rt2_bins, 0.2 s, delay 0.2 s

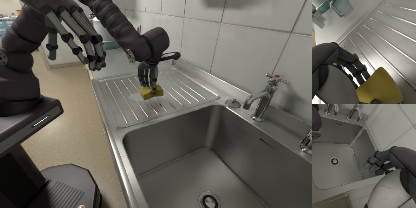R 483 79 1184, 0 0 -100, 100 0 0, 114, tips 15 -24 137, 21 109 141, 4 109 141, -13 110 136, -28 111 118. L 548 406 961, 1 0 -100, 57 -82 1, 39, tips 16 -9 140, 21 -64 141, 4 -63 141, -13 -60 137, -27 -60 121. Camera 766 -188 1293, -26 79 -56, 95 32 1

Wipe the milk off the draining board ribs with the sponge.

0 128 128 128 128 128 128 0 128 128 128 128 128 128 128 128 128 128 128 128 128 128 128 124 116 114 127 127 129 199 128 128 128 128 128 128 128 128 128 128 128 128 128 128 128
